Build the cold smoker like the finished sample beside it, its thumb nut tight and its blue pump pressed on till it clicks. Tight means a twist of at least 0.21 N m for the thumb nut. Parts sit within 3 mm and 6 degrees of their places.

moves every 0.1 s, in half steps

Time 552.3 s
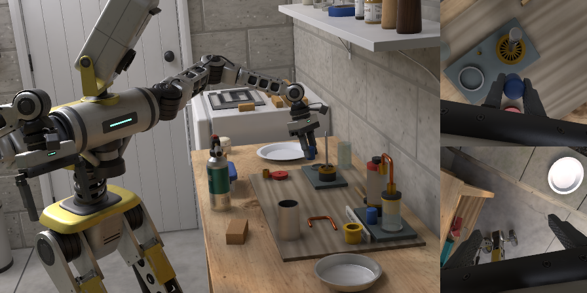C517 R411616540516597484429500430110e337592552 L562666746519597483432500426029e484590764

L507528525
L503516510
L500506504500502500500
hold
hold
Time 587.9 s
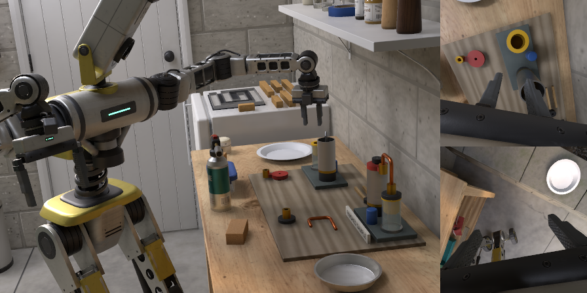C517 R411608540516597484429500430110e337585551 L564639749505599512592500462038e491587760

L460490403483486508500
L462514403482484506500
L462532403482484506500
L462544403480486506500
L462548405480486506500
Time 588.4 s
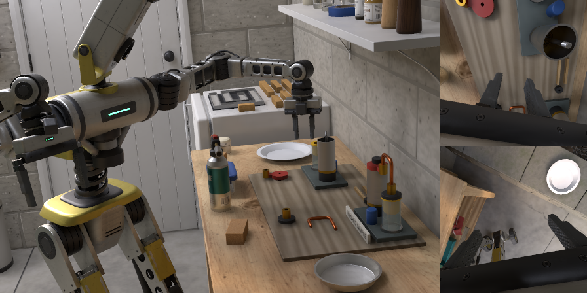C517 R411608540516597484429500430110e337585551 L554645723500600497597500475038e491587760

L462546405482486506500
L462546405482486504500
L464546405482486504500
L465544407482486502500
L465544407482486502500
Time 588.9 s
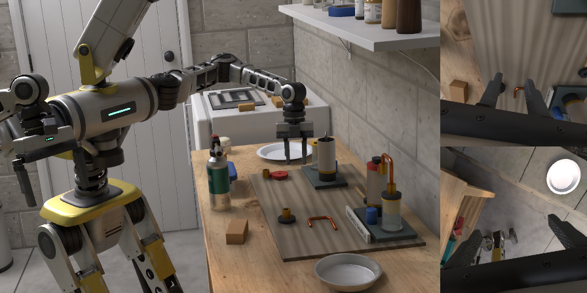C517 R411608540516597484429500430110e337585552 L544658698498598481599500488038e494588758

L465544407482486502500
L465546407482486502500
L467544409482486500500
L470540417484486500500
L475530430486488499500
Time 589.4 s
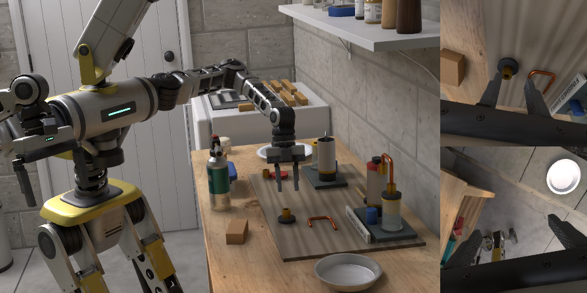C517 R411608540516597484429500430110e337585552 L535669674501594466600500501038e501592753

L481522452490492501500
L489514473494496501500
L497506488
hold
hold
hold
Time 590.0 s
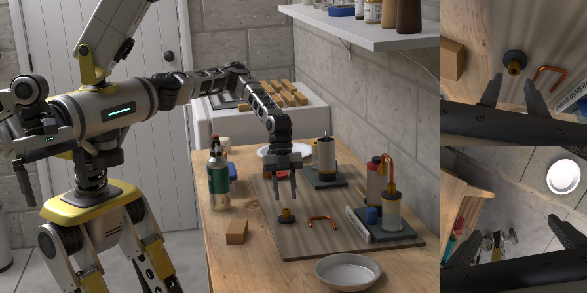C517 R411608540516597484429500430110e337585552 L533672669501593463600500504038e503595750

L500514498
L499530494
L499544492
L499546492
L499538494
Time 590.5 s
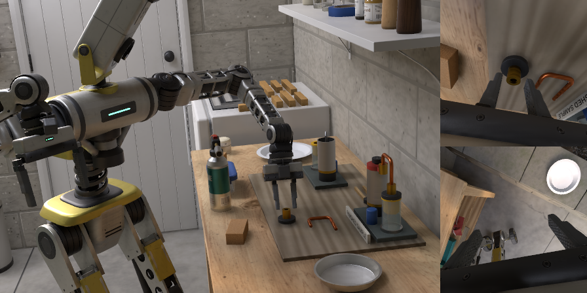C517 R411608540516597484429500430110e337585552 L533680667501593463600500504038e506598747

L500526496
L500512498
L500504498
hold
hold
L500500500500500500478
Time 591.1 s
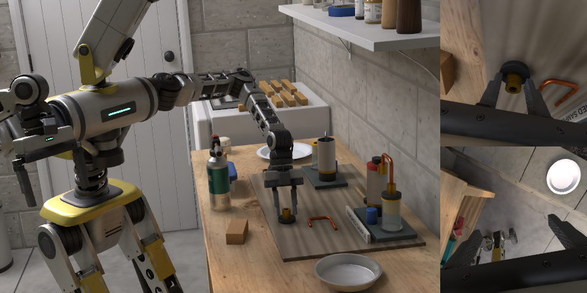C517 R411608540516597484429500430110e337585552 L533683667501593463600500504038e507599746

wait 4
L500500500500500500492
hold
hold
L503480508500498500500
L506460520500496500500
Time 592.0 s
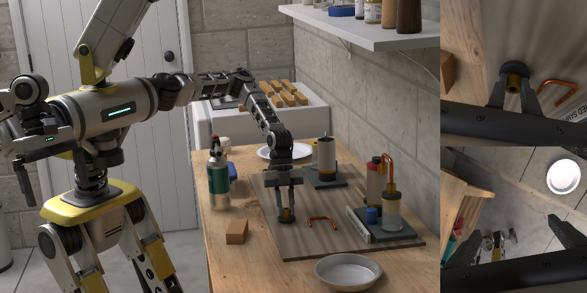C517 R411608540516598484429500430110e337585552 L533682667501593463600500504023e506598747

L514452545500488500500
L521458570500482500500
L527466586500476500500
L529470594500474500500e446466546
L530472596500474500500e444474542
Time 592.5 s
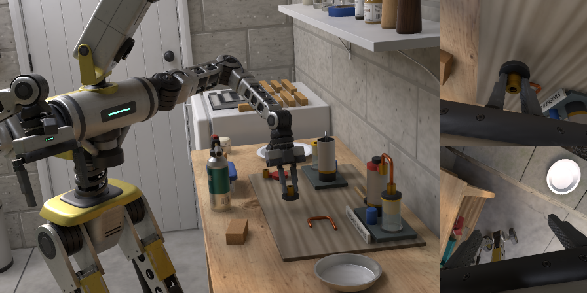C517 R411608540516598484429500430110e337585551 L539671686508593464598500521023e495589757

L528472596500476500500
L528472596500476500500
L530474598500474500500
L530472598500474500500
L530472598500474500500
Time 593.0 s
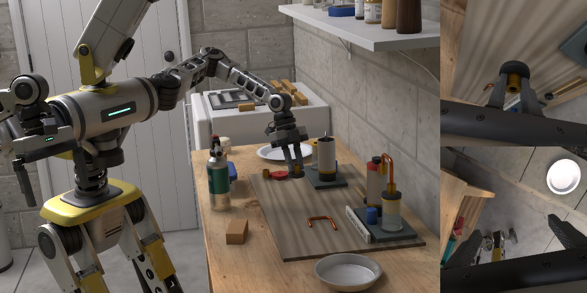C517 R411608540516597484429500430110e337585551 L546664711516593466590500544023e482583765

L528472596502474500500
L528472596502474500500e471494511
L528472596500474500500e473502511
L528472596500476500500
L527474590500478500500
